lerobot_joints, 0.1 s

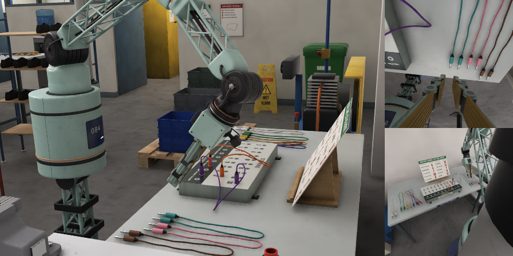R joints 28 63 72 -15 78 -17, 683 -436 136, -59 3 -81, -5 -100 0, 21. Torso joints 235. Base. Camera 1191 -1620 633, -35 90 -26, 94 35 -4
{"j1.pos": 27.6, "j2.pos": 63.4, "j3.pos": 72.3, "j4.pos": -14.8, "j5.pos": 78.2, "j6.pos": -17.1, "grip.pos": 12, "t1.pos": 235.3, "forward.pos": 0.0, "left.pos": 0.0, "turn_left.pos": 0.0}

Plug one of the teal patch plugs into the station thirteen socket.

{"j1.pos": 27.0, "j2.pos": 69.6, "j3.pos": 64.9, "j4.pos": -16.3, "j5.pos": 85.5, "j6.pos": -16.5, "grip.pos": 12, "t1.pos": 235.3, "forward.pos": 0.0, "left.pos": 0.1, "turn_left.pos": 0.0}
